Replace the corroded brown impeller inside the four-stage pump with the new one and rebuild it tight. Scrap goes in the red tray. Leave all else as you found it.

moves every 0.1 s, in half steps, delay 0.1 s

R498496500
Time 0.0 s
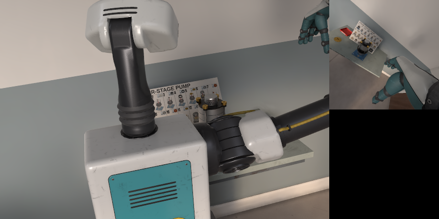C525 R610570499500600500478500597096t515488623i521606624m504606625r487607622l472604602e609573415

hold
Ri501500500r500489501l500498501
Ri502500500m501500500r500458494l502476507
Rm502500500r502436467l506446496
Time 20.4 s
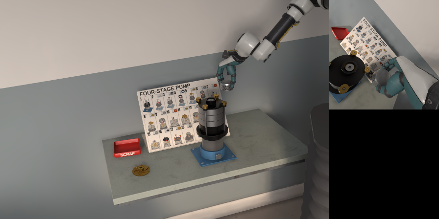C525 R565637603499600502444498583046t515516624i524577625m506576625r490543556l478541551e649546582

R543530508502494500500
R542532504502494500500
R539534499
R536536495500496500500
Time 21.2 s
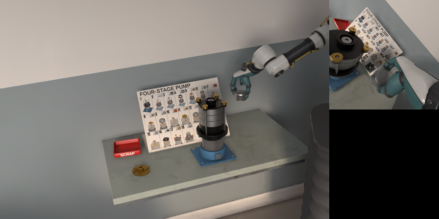C525 R579651603499600503438496579046t514516624i524577625m506576625r490543556l478541551e674580579

R519540473500496500500t507551479m499474490e537598456
R516540469500494500500e529594455
R511540465e524590450
R507538463500496500500e517584446
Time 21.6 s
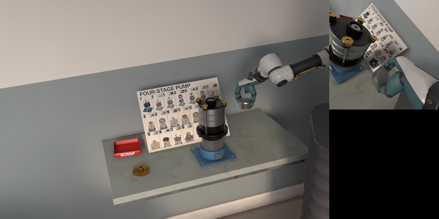C525 R583660597498600503436497577046t514516624i524577625m506576625r490543556l478541551e680599569

R505536462500496500500
R502532460
R500528459500496500500
R498528459498496500500
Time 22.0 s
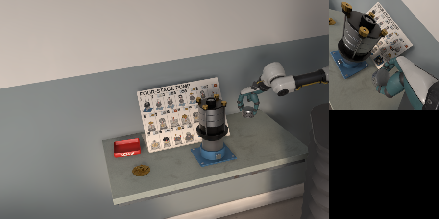C525 R584667590498600503434497575046t515516624i524577625m506576625r490543556l478541551e681615557

R497524461
R495522460498498498500
R493518462498498498500
R491516464
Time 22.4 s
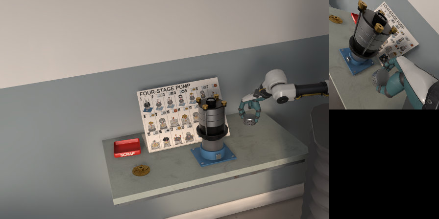C525 R584672582499600502433498574046t515516624i524577625m506576625r490543556l478541551e680626547

R492514468498498500500
R494512468498496500500
R493508472
R492506476498498500500
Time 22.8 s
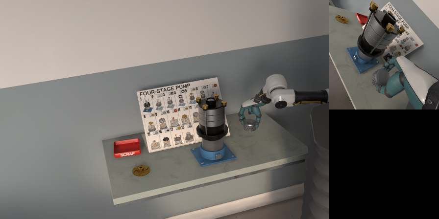C525 R582674576499600501431499573046t515516624i524577625m506576625r490543556l478541551e678632538

R494504480t507551478
R495502485
R496500489
hold
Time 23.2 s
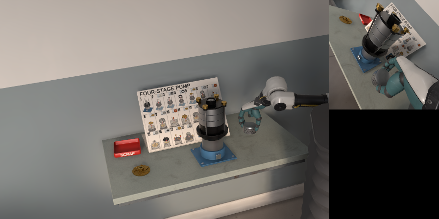C525 R582675574499600500431500572046t515516624i524578625m506576625r490543556l478541551e676635534

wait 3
R498498498
R496498499
hold
R496498499
hold
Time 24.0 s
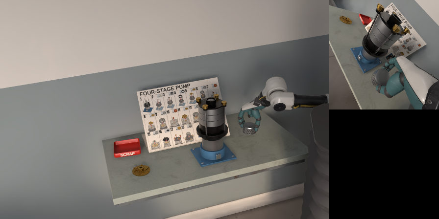C525 R581676574499600500431500572046t516516624i524578625m506576625r490543556l478541551e676635534

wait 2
R498494498
R498498498
R498528498
R500566498
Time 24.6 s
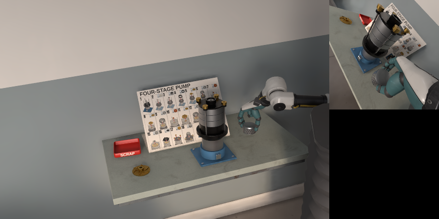C525 R581676574499600500431500572046t516516624i524578625m506576625r490543556l478541551e675636533

R500598498
R499608496
R499602496
R500586498
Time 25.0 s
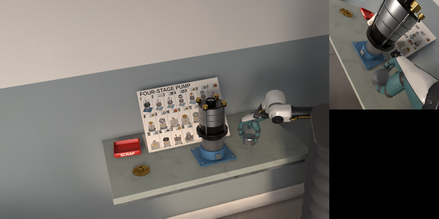C525 R581695573500600500431500572046t516516624i524578625m506576625r490543556l478541551e672640523

R500564500
R500546498
R498530498
R498518498
